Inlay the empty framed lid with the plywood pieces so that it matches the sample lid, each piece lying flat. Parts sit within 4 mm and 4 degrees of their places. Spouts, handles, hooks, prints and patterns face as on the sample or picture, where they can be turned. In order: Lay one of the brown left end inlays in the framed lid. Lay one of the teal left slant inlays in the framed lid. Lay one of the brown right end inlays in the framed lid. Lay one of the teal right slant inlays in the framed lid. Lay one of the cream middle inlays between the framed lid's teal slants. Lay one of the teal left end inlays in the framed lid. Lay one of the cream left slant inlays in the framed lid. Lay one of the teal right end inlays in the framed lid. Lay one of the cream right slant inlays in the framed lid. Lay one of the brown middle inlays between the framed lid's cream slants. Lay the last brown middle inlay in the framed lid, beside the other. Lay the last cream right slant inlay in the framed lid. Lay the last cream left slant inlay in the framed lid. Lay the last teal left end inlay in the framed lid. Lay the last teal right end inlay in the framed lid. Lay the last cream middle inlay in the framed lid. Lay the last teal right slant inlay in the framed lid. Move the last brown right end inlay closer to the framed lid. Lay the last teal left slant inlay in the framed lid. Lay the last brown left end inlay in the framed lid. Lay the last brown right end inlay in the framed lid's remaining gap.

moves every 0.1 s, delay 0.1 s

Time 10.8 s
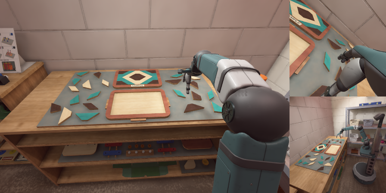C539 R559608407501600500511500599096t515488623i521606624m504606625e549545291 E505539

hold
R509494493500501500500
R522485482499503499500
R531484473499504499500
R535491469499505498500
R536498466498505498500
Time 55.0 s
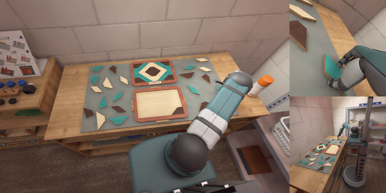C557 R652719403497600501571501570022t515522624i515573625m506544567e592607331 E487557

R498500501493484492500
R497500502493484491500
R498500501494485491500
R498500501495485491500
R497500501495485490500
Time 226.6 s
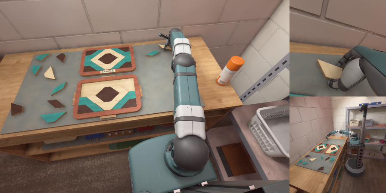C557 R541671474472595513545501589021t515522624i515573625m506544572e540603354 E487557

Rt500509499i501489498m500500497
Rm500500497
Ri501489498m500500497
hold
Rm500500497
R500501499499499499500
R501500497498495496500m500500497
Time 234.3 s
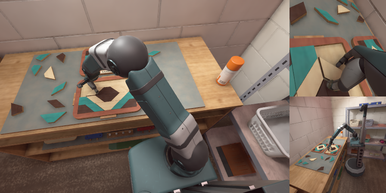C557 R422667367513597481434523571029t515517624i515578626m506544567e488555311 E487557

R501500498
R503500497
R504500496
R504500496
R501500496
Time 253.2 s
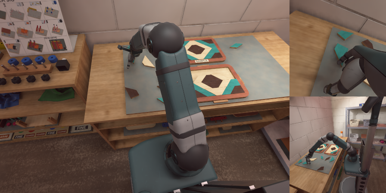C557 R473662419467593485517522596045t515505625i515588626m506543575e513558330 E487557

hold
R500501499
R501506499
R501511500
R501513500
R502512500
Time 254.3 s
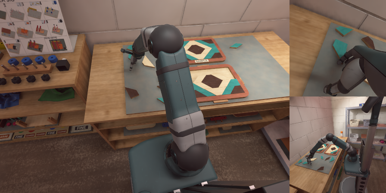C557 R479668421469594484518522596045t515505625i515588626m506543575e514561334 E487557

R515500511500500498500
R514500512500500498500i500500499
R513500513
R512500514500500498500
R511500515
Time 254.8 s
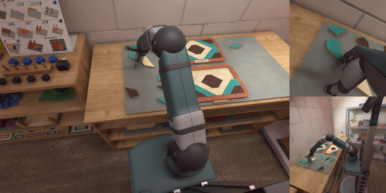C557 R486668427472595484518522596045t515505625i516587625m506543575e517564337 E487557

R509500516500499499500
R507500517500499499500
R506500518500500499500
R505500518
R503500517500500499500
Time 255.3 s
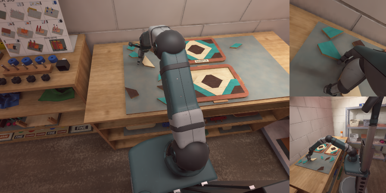C557 R490668436475595483517522596045t515505625i516587625m506543575e518570341 E487557

R501498516
R500490510
R499482504501501501500
R495479504504504503500
R489483508508507506500
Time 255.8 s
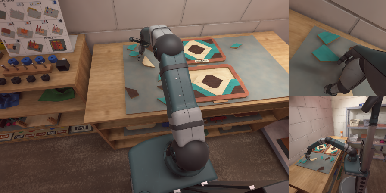C557 R490663442474595484519521596045t515505625i515588625m506543575e518572342 E487557

R486490510510509509500
R486495510510509510500
R486498510510509510500
R486501510510509511500
R485505510510508512500
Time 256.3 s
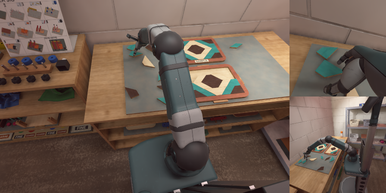C557 R483659448459591504530509595045t515505625i515588625m506543575e517570341 E487557

R486508509509508511500
R488513508507506510500
R491517506506504508500
R496512504
R499504501501501501500
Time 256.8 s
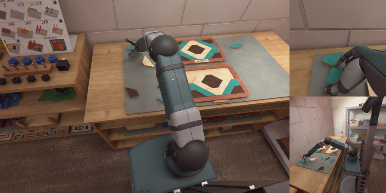C557 R475665454444580524541502591045t515505625i515588625m506543575e514576343 E487557

hold
hold
R502503502498497495500
R504506503496493490500
R505508503496492490500
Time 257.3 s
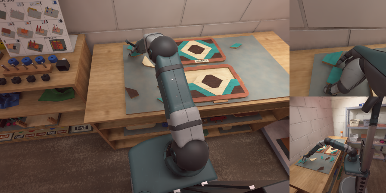C557 R476666454447582521539502592045t515505625i515588625m506543575e514577344 E487557

R504509503497494492500
R502509502498496495500
R501510500
R500506500
hold
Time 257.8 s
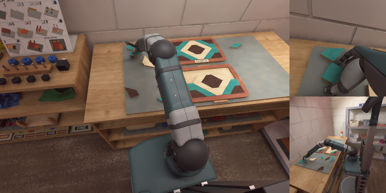C557 R478671455455588513531502595045t515505625i515588625m506543575e514581345 E487557

hold
Ri499501501
Rt500505500i500493501
Rt500510500i500494500
Rt500509500i500496500
Rt500503500i500496500
Rt500502500i500495500
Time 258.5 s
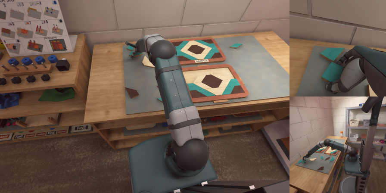C557 R478671455455588514531501595035t515513625i516584625m506543575e514581346 E487557

hold
Rt500502500
hold
Rt500503500m500500499
Rt500507499i500492499m500500497
R499501499499499499500t500510499i500489499
R498501499498495494500m500500497
R498500500497490490500t500510499i500488499m500500497
R498500500498493493500m500500497
R499500500499497498500m500500497
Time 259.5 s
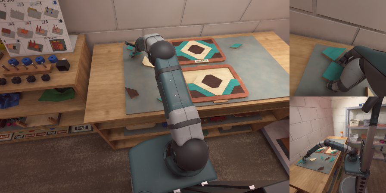C557 R478671455461592508524501597031t515516624i515582625m506543571e514582346 E487557

R499501499m500500497
hold
R499501500500499499500t500509499i501489500m500500497
R498500500499494495500m500500497
R497500499498489490500t500508499
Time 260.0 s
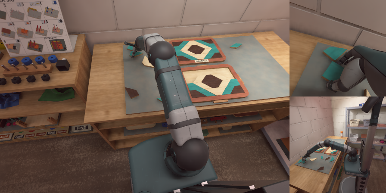C557 R478670455464593506520501598031t515516625i515581625m506543566e514583346 E487557

R497500499498486488500i501490499m500501498
R497500499499485488500
R497500499500485488500
R497500499500485488500
R497500499501484489500
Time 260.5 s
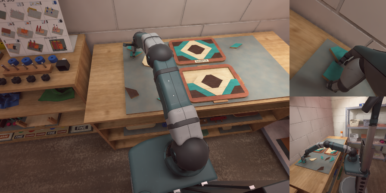C557 R477670454487599497491501600032t515515624i515581625m506544563e512587347 E487557

R498501498502484489500t499508499m500501499
R498501497502484489500
R498501497502484489500i501491499
R498501497503485490500
R498501497504485490500
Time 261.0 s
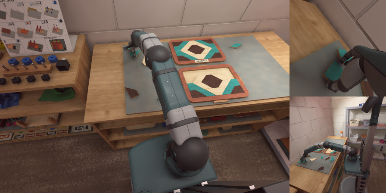C557 R477670453508600501462502593032t515516624i514581625m506545563e511588347 E487557

R498501497505484490500
R499501497506484490500
R499501497506485490500
R499501496506485491500
R499501496508486491500
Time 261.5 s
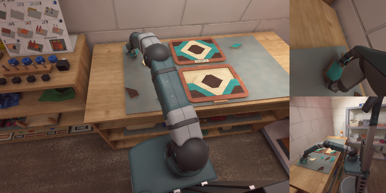C557 R477670452523596517437502578032t515516624i515581625m506545563e510584345 E487557

R500502496509486491500
R500502496509486490500
R500502496509486490500
R500502496511487491500
R500502496512488492500
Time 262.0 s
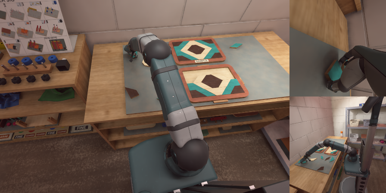C557 R477671451532587538421502561032t515516624i514582625m506545563e509579343 E487557

R501502496512489492500
R501501496512490492500
R501492497508494495500
R501480499
R506469497500501500500
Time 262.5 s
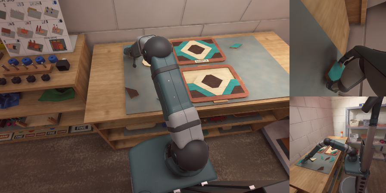C557 R477668450534574559412502548033t514516624i515581625m506545563e509575341 E487557

R513465493498503501500
R527472484496506502500
R539483477494508502500
R544490473493510503500
R546494472493511503500
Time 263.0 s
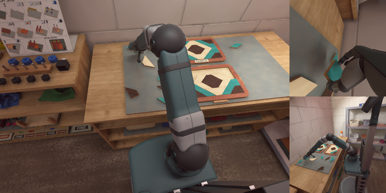C557 R490655441536578551417503556033t514516624i515581625m506545563e515561333 E487557

R547495472493511503500
R547496473493511503500
R548497473492512503500
R548498473493512503500
R548499473493513503500
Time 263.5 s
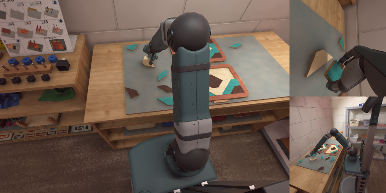C557 R517653424540586531432506573033t514516624i515581625m506545563e527547322 E487557

R548500473493513503500
R548501473493514503500
R548501473494514504500
R549501473494515504500
R549502473494515504500
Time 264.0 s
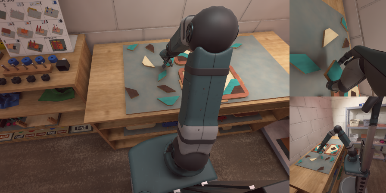C557 R542653408539592510452511587033t514516624i515581625m506545563e536541314 E487557

R549504473494515504500
R548506472494516504500
R548508473495516504500
R546510475495515503500
R533515482496511502500
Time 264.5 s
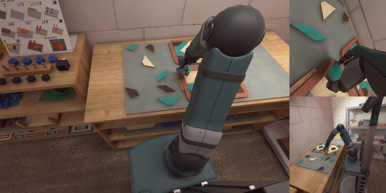C557 R566657393532594490478518596033t514516624i515581625m506545563e544539310 E487557

R519520489498506501500
R509514496
hold
R501500499500500500500
hold
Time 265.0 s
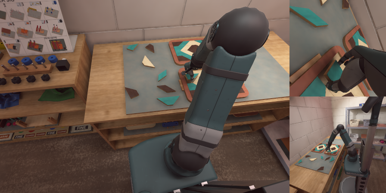C557 R571663390530594487483519597033t514516624i515581625m506545563e547541313 E487557

R500501500
R500505500500498499500
R500510499500497498500
R500511499
R500508499500499499500
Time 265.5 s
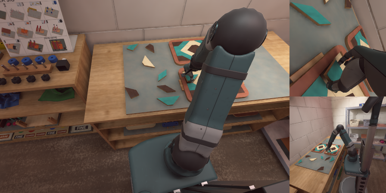C557 R571666389532594487481520596033t514516624i515581625m506545563e547542314 E487557

R500504499
hold
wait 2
Rt500504500i500495500
Rt500499500i500499500
Rt500498500i500502500
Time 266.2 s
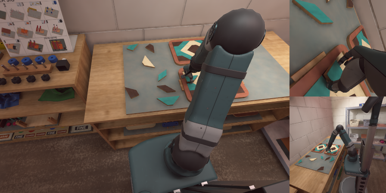C557 R571667389532594488480520596033t514515624i515581625m506545563e547543315 E487557

Rt500496500i500504500
Rt500494500i500506500m500499503
Rt501494500i501506500m500499506
Rt501496500
R500501500m500500506
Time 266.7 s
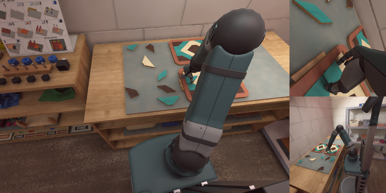C557 R571667389532594488480519596041t514509624i515586625m506544565e547543315 E487557

R500501499500500500500m500500506
R500501498
R501500496m500499503
R501500495
Ri500499501m500500501
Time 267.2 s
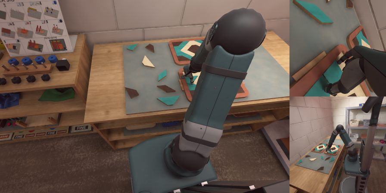C557 R571667388533594488480519596044t515507624i515590625m506544573e547542314 E487557

R501501499i500498501
hold
R501501499500500500500i500497500
hold
hold
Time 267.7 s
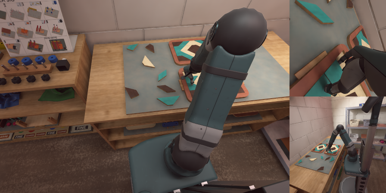C557 R571667387533594488480519596044t515507624i515588626m506544574e547542314 E487557

Ri500498500
hold
R501500501t500487500i500513500
R500500503t500482499i501521497
R500494503t500483498i502523495
R501484502i502515494
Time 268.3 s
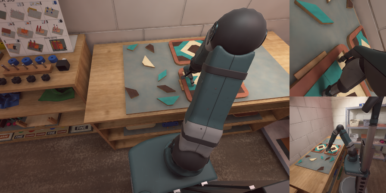C557 R571667388533594488480519596064t515494624i515603625m506544574e547542314 E487557

R494477506500497499500i500503499
R481478516501492498500t500499500i499499500
R470484526502488497500
R463490531503486496500
R460494533503485496500
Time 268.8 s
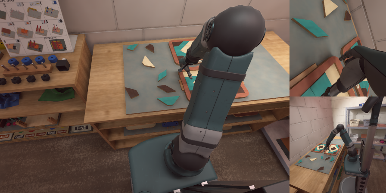C557 R560656398538592496466518592071t515488623i515605624m506544574e542540312 E487557

R459495533503485496500
R459496533504486497500
R459497533504487497500
R459499533504487497500
R459499533504487497500
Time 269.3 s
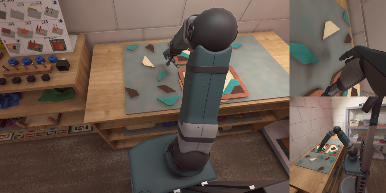C557 R541654416543590511446516583071t515488623i515605623m506544574e536544319 E487557

R459499533504488497500
R459500533504488497500
R459501533504488497500
R460501532505489497500
R460501532505489497500
